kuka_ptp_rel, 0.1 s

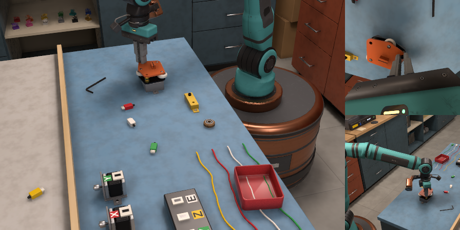R joints 9 5 103 1 71 170, 693 -91 73, 0 0 -100, 2 -100 0, 9. Camera 1588 763 698, -64 -52 -57, -62 78 -2

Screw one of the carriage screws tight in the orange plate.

PTP_REL {A1 -0.04, A2 0.08, A3 -0.09, A4 0.04, A5 0.01, A6 -11.04}
GRIP(18.9)
